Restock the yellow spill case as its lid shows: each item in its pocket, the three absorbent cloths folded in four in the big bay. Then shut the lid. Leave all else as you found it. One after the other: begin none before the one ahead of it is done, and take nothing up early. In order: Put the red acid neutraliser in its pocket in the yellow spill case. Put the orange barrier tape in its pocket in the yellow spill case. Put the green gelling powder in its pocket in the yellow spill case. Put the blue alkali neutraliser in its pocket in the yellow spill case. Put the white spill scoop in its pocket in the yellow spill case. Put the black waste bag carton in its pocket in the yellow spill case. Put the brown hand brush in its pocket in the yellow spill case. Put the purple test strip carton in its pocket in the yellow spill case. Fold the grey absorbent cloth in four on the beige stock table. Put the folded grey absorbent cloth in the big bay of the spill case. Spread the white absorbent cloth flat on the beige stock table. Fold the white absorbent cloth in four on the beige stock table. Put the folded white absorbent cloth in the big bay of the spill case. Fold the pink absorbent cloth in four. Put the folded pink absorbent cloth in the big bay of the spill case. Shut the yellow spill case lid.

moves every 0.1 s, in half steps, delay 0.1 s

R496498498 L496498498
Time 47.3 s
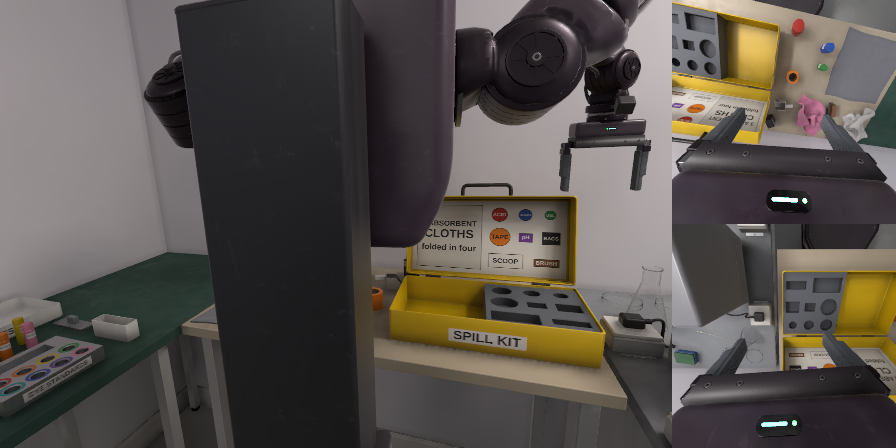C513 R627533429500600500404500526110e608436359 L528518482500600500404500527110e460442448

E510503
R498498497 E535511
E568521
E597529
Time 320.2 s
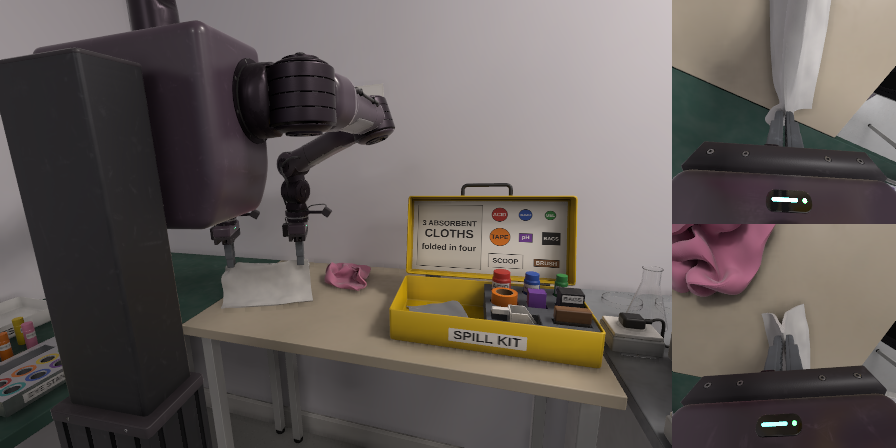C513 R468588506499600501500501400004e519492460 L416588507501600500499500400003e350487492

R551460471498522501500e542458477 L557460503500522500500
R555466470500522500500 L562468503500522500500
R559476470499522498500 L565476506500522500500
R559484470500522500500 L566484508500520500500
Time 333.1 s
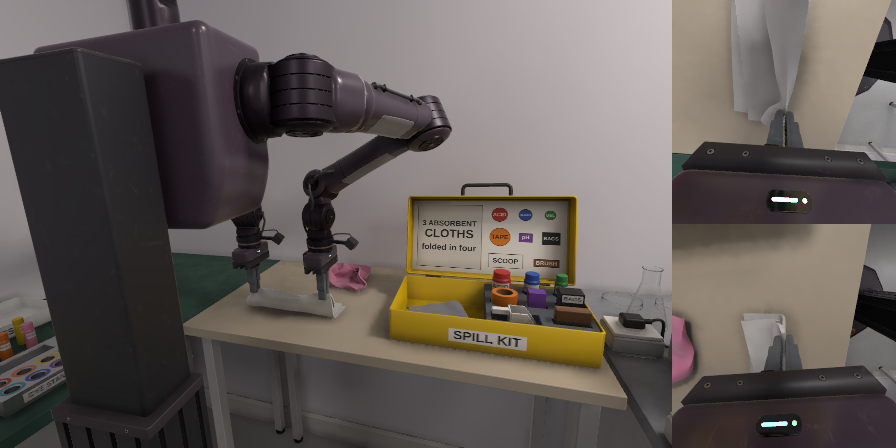C513 R485603468500600500465499406004e543496441 L436603486500600501466501406003e373495496

R490532474 L489534472
R490530476 L491530478
R492524480 L493524481
R494516485 L494516485
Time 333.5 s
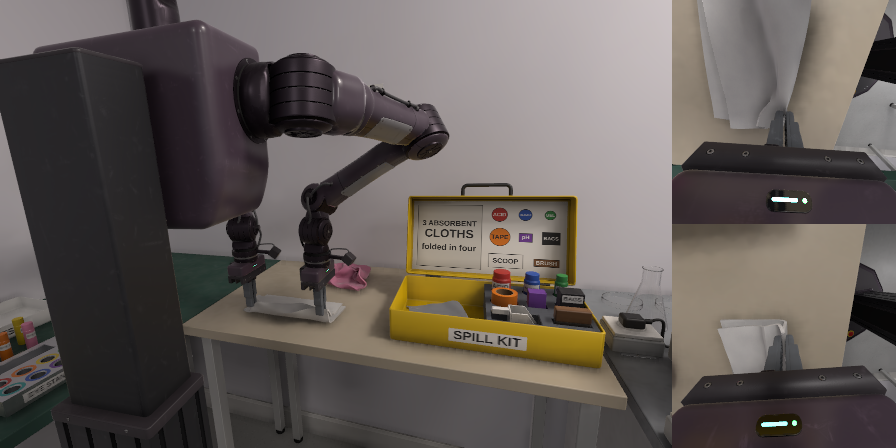C513 R483610462500600500465499406004e542500441 L434610480500600500466500406003e374500496

R497508493 L496508491
hold
hold
hold
R499498496502500499526 L499500496498500501527
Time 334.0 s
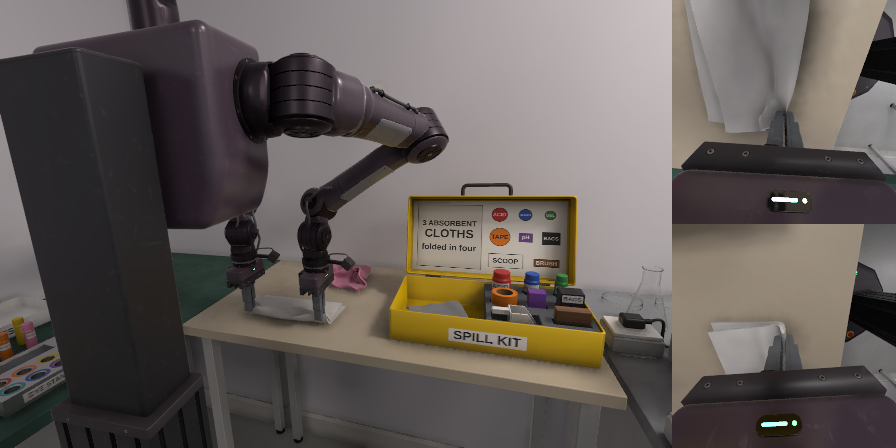C513 R482612461500600500465500406004e542502441 L434612479500600501466501406003e374502495

R498498494 L498498494
R497498493 L496498491
R496498491 L496498491
R494496491 L496498491
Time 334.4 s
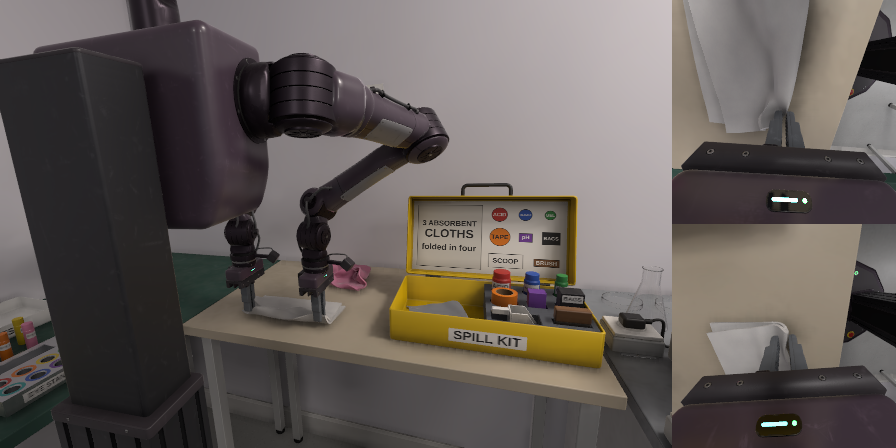C513 R482611460500600501465501406020e542502441 L433611478500600500466500406011e373502495

R495498493
L497500497
R499498498
hold
